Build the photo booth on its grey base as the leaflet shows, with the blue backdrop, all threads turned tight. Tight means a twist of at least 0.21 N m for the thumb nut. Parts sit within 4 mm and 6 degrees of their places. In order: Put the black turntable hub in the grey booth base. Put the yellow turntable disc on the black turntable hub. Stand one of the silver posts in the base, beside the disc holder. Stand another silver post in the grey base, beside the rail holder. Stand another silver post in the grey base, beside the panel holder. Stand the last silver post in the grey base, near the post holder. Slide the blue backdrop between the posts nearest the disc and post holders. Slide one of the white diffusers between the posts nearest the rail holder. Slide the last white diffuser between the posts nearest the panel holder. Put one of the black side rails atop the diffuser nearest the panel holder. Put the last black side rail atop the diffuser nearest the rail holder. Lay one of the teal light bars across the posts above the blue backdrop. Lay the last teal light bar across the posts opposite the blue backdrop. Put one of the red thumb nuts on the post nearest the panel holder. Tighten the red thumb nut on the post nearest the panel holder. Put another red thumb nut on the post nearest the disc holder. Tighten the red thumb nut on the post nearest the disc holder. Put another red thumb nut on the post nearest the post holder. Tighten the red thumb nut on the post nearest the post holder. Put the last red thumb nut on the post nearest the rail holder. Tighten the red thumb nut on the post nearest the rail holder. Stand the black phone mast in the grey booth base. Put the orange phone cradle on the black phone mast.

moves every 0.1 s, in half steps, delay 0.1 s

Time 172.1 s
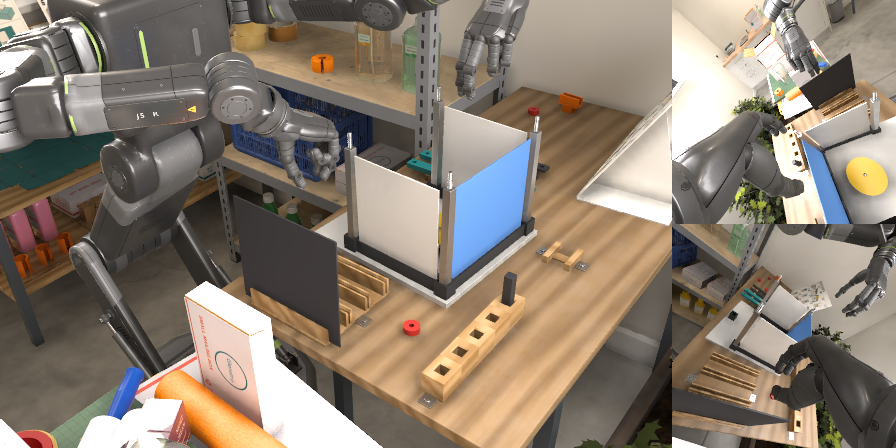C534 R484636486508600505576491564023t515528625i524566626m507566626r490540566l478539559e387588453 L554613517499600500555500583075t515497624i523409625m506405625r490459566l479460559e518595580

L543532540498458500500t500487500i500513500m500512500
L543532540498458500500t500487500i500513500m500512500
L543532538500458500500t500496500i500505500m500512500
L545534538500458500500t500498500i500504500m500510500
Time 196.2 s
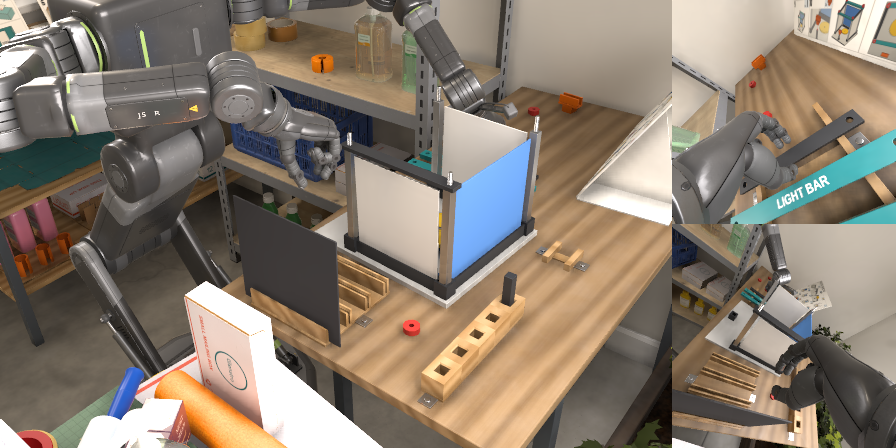C534 R484636487508600505576491564023t515528625i524566626m507566626r490540566l478539559e388588453 L579699608500600500435500424031t515476624i524430625m506431625r490460566l478461560e523607642

Lt500496500i500504500m500504500
Lt500496500i500504500m500504500
Lt499500500i500504500m501500500
Lt500499500i499500500m500501500
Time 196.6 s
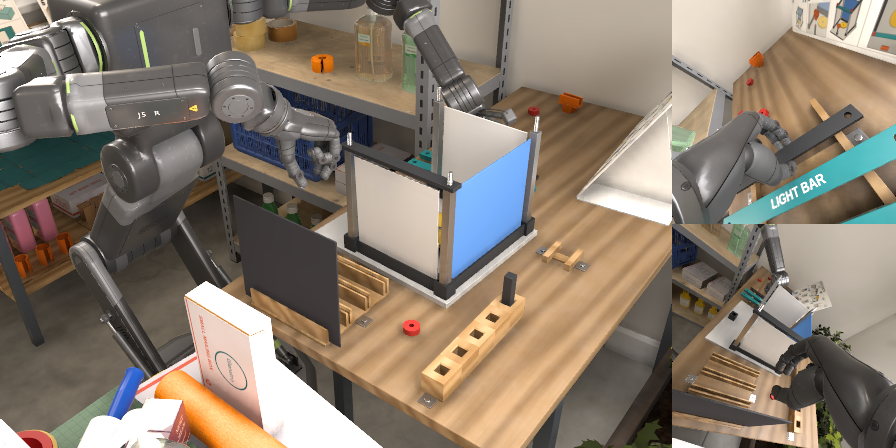C534 R484635487508600505576491564023t515528625i524566626m507566626r490540566l478539559e388588453 L579701608500600500435500424022t515472625i524435625m506435625r490460566l478461560e524608642

Lt501488497i499504499m500505498r500500499l501500499
Lt502477493i499509497m499510496r500500497l501500497
Lt503471488i499513495m499513494
Lt502473489i498514495m499514494r500500497l501500497
Lr500500497l501500497
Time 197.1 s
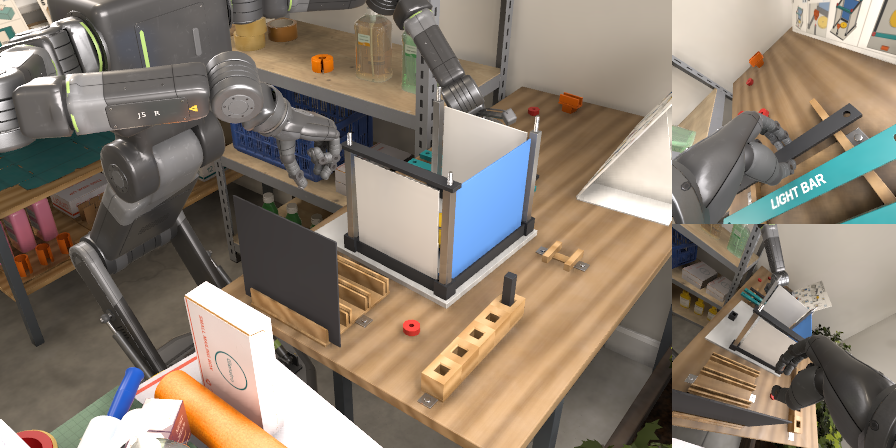C534 R484635487508600505576491564023t515528625i524566626m507566626r490540566l478539559e388588453 L579701608500600500435500424018t515469624i524436625m506436625r490460564l479461558e524608642

Lm500515494
Li498515495r500500497l500500498
Ll500500498
L498482500m499514494r500499497l500499498
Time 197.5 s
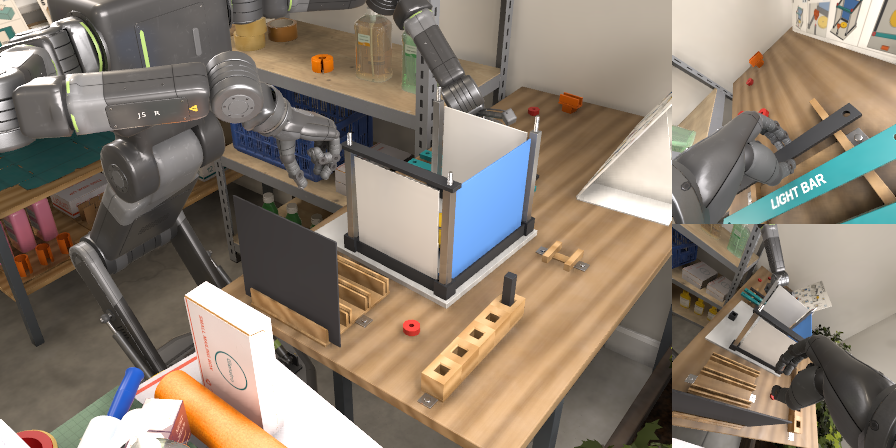C534 R484635487508600505576491564023t515528625i524566626m507566626r490540566l478539559e388588453 L579701608500600500435500424018t515469624i523436625m507436625r490460560l479461554e524608642

L498460500
L501436496
L504426488i499514496r500499498l500499499
L512422471
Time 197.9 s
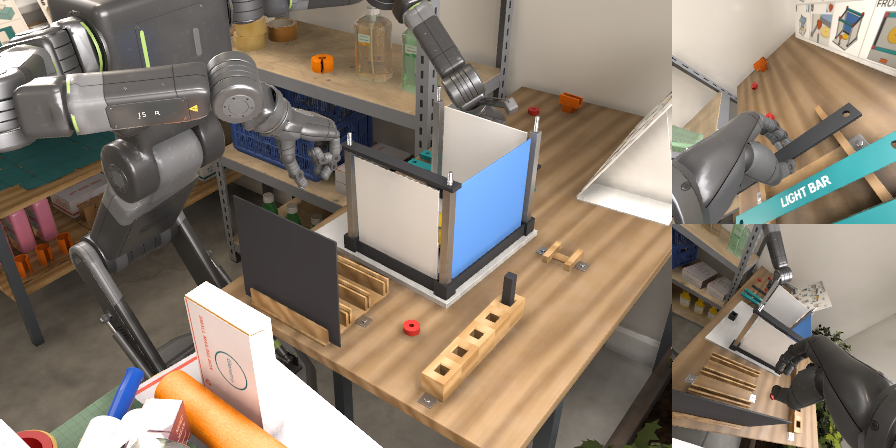C534 R484635487508600505576491564023t515528625i524566626m507566626r490540566l478539559e388588453 L579693608500600500435500424018t515469624i523436625m506436625r490459558l479460553e523606644

L523422449
L534420426500502500500r499499499l500499499
L537422418e519474430
L533420418500504500500e518470426
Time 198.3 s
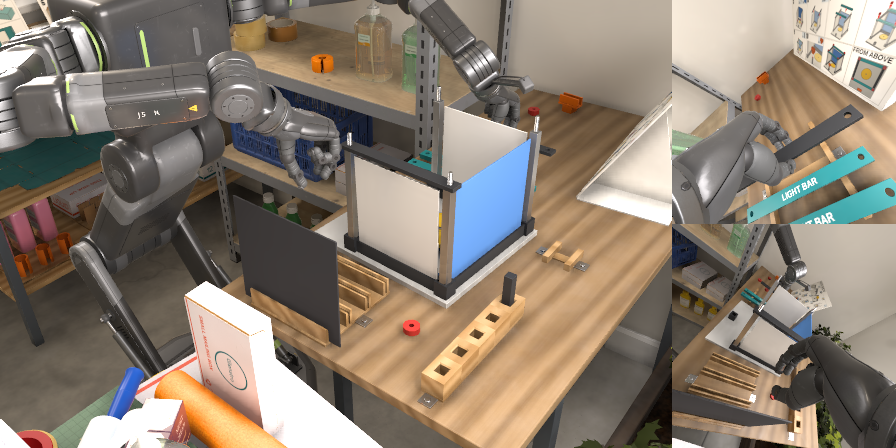C534 R484635487508600505576491564023t515528625i524566626m507566626r490540566l478539559e388588453 L584678597500600500434500425018t515469624i524436625m506436625r490458556l478459551e524602640

L525416419
L511414421
L492412422500502498500
L469412429
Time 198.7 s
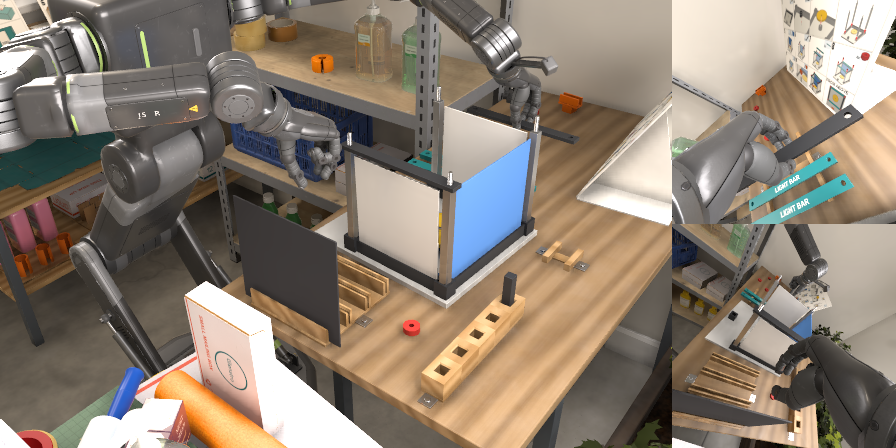C534 R484635487508600505576491564023t515528625i524566626m507566626r490540566l478539559e388588453 L589663581500600500433500426018t515469624i524436625m506436625r490458556l478458551e527596627

L450414435500504500500
L435418443e494458481
L426420448500504500500e495456479
L425426454
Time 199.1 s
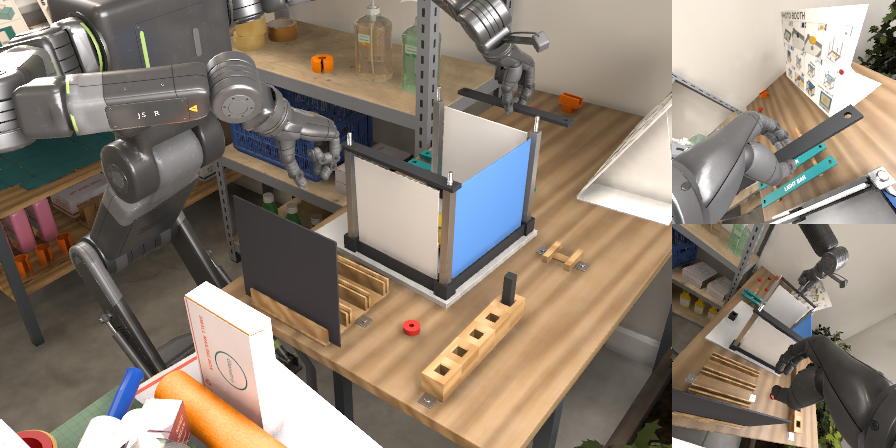C534 R484635487508600505576491564023t515528625i524566626m507566626r490540566l478539559e387588453 L579646569500600500432500427018t515469624i524436625m506436625r490458556l478458551e526589621

L431436459
L448458467
L465486477500502502500
L479506489
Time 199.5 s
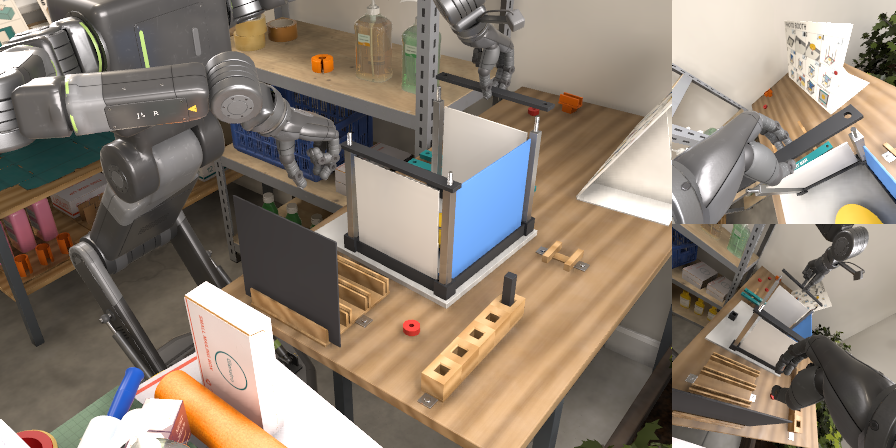C534 R484635487508600505576491564023t515528625i524566626m507566626r490540566l478539559e387588453 L567636561501600500431500428018t515469624i524436625m506436625r490458556l478458551e525583618

hold
hold
hold
hold
hold
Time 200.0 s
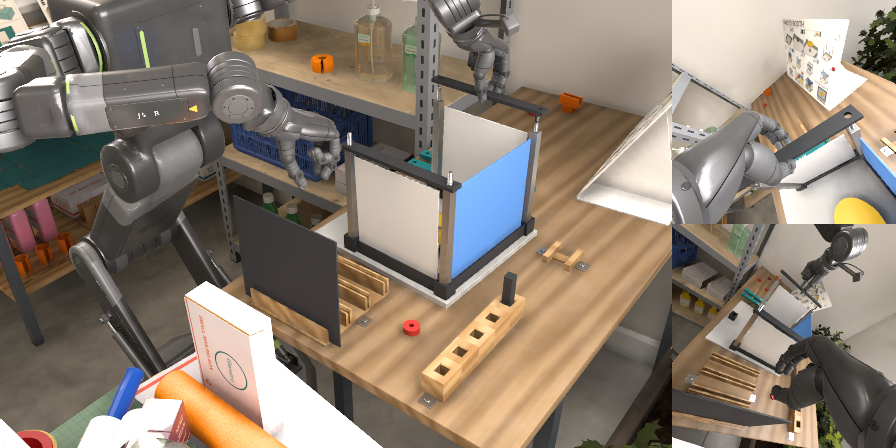C534 R484635487508600505576491564023t515528625i524566626m507566626r490540566l478539559e388588453 L565637560500600500430500428018t515469624i524436625m506436625r490458556l478458551e525583617

hold
hold
L498498502
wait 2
L496498499502500498500
L494500499503500494500
L494504499503500494500
